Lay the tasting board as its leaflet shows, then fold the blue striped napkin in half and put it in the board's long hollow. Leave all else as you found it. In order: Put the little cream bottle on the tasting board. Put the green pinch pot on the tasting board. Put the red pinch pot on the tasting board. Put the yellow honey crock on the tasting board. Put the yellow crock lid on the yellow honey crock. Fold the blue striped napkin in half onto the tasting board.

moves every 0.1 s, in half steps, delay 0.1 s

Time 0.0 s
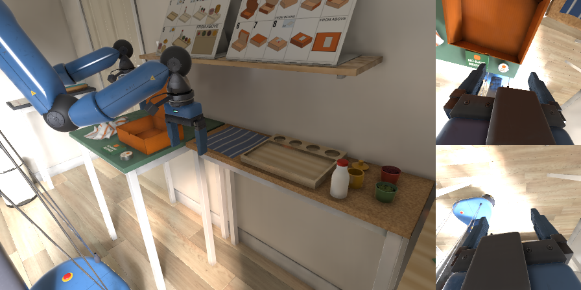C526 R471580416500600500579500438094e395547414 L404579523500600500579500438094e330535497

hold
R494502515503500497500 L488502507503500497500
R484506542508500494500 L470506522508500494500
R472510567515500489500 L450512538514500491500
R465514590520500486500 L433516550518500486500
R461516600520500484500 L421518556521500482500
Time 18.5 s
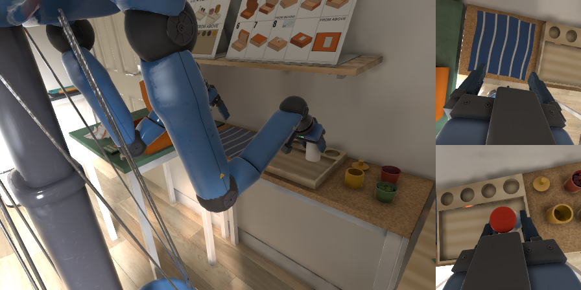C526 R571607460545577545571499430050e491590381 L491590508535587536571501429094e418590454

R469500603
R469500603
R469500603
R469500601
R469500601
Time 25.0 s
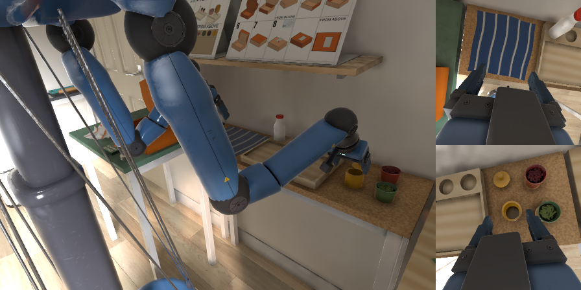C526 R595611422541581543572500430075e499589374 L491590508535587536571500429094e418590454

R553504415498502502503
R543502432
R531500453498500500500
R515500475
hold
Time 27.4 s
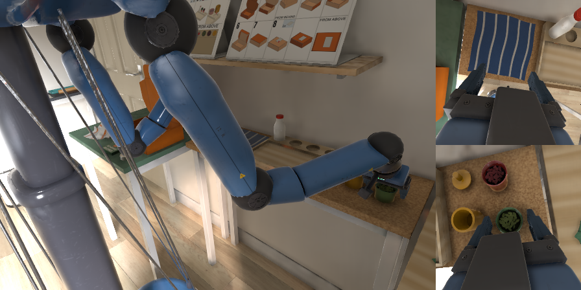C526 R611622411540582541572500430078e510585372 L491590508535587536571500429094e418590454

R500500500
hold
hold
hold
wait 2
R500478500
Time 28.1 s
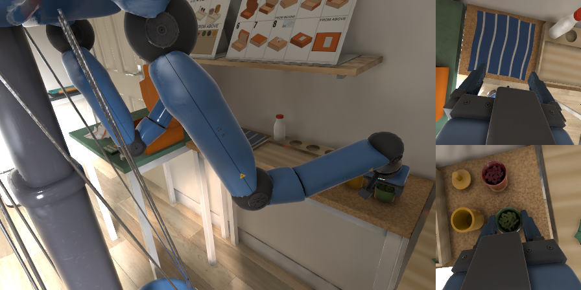C526 R611622411540582541572500430055e510585372 L491590508535587536571500429094e418590454

R500458500
R500452500
R500458500
R500474500
hold
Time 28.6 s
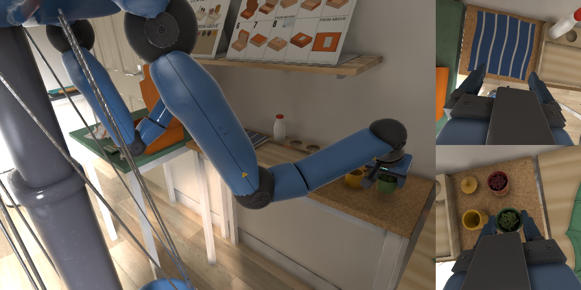C526 R611613411540582541572500430055e512585373 L491590508535587536571500429094e418590454

hold
R492484517
R482468536
R470466559
R460470578
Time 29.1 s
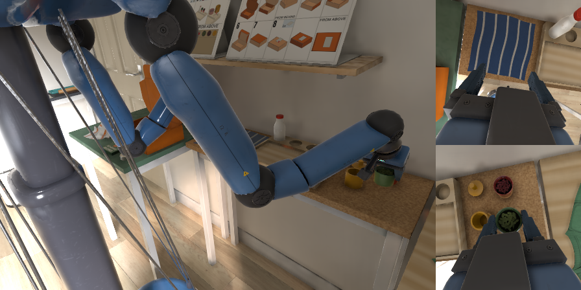C526 R609608417540582541571500430055e511585375 L491590508535587536571501429094e418590454

R457482586
R456492590
R456498592
R456498590
R454498590
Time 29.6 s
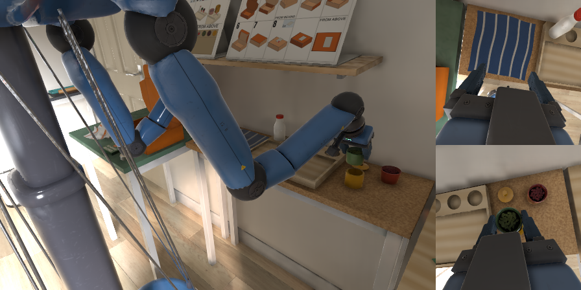C526 R597605441540582541571500430055e507585383 L491590508535587536571501429094e418590454

R454498590
R454498590
R454498590
R456500590
R456502590
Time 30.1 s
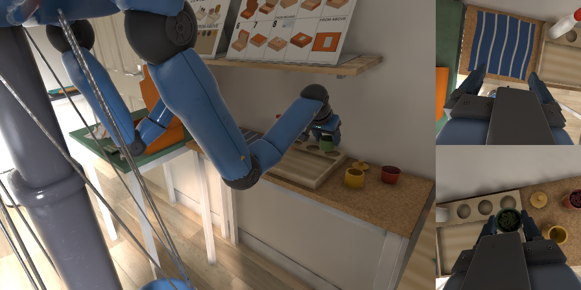C526 R584605467540582541571500430055e505583393 L491590508535587536571501429094e418590454

R454506590
R455512588
R457520586
R462524578
R472524557
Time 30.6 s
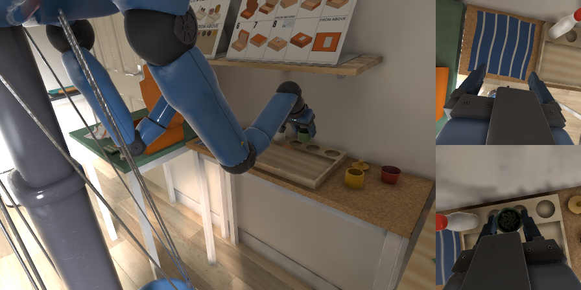C526 R572609492540582541571500430055e503579405 L491590508535587536571501429094e418590454

R483522532
R491512513
R496504504
hold
hold
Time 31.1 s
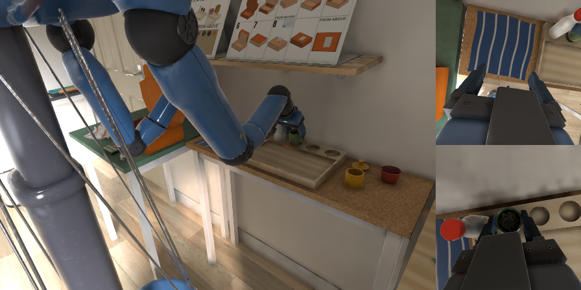C526 R569613498540582541572500430055e503578408 L491590508535587536571500429094e418590454

hold
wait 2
R500500500
R500504498
R500506498
R500508500
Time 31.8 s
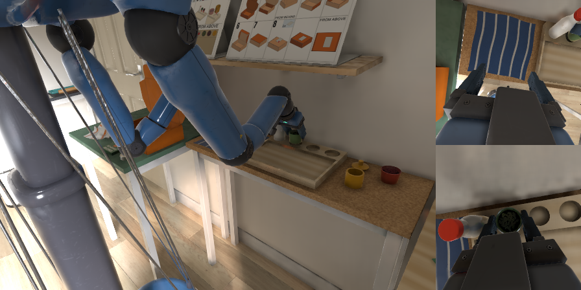C526 R569614498540582541572500430055e503578408 L491590508535587536571500429094e418590454

R500508500
R500508500
R500510500
R500510500
R498510498
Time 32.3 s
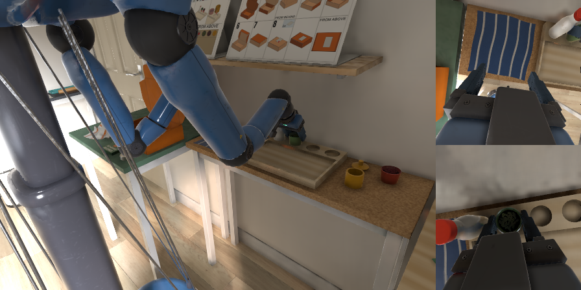C526 R569617498540582541572500430055e502578407 L491590508535587536571500429094e418590454

R498510498
R500506500
hold
hold
R498500500500500500510
R498500500500500500508
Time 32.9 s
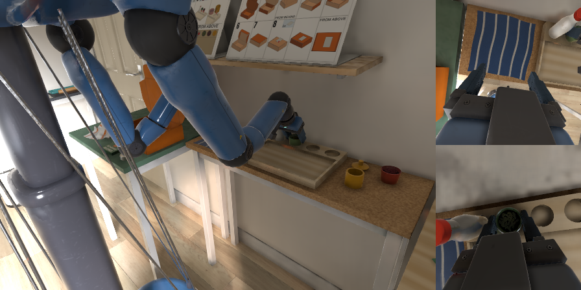C526 R569618498540582541572500430055e502578407 L491590508535587536571500429094e418590454

hold
hold
hold
hold
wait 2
R491478487
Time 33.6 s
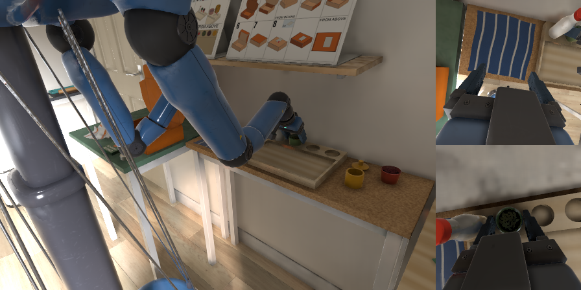C526 R569618498540582541572500430063e502578407 L491590508535587536571500429094e418590454

R487460472
R509464451
R538478430500500500504
R559490420
R567498418498500500506
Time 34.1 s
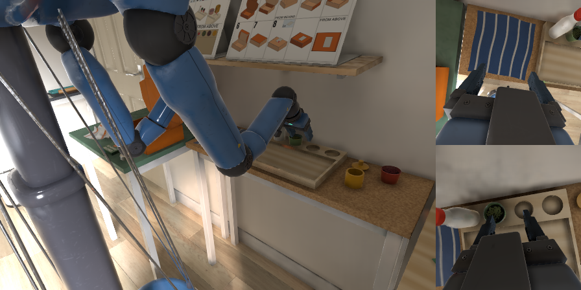C526 R575611483540581542572500430063e502582398 L491590508535586536571500429094e418590454

R569502417
R569502419500500500508
R569498421
R567498418500502500510
R567500419
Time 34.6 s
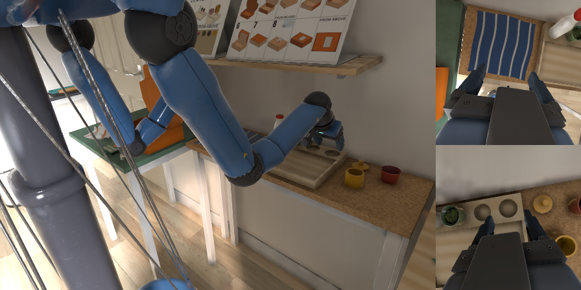C526 R594611460540582541572500430073e508583390 L491590508535586536571500429094e418590454

R569502419
R569500419
R569500419500500500505
R567500418
R564500422
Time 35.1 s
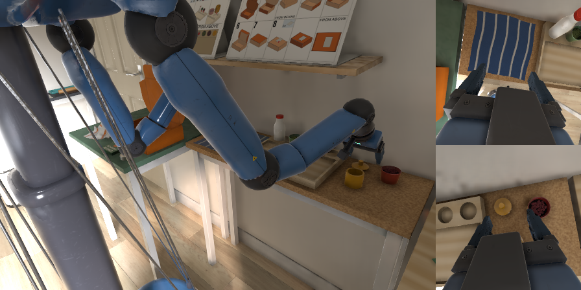C526 R613612438540582542572501430078e517580383 L491590508535587536571500429094e418590454

R551500439
R535498457
R516500478
R507498493
hold
